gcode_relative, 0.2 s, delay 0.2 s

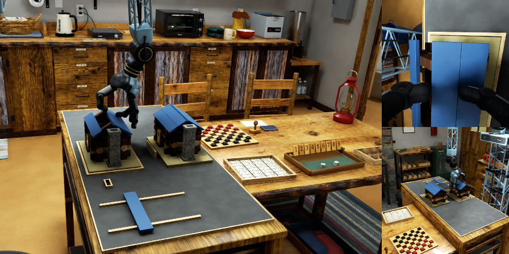R 520 29 1027, -41 9 -91, 91 0 -41, 36, tips 0 -31 158, 30 100 174, 0 28 161, -30 97 175. Camera 226 -1469 1564, 37 86 -36, 93 -37 7

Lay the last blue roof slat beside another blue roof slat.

G91 G1 X0.0 Y0.0 Z0.0 A0.0 B0.0 C0.0 S41.8
M100 (index) 0.0 5.7 -4.9
M100 (middle) 0.0 -0.4 -0.9
M100 (ring) 0.0 8.6 -6.7
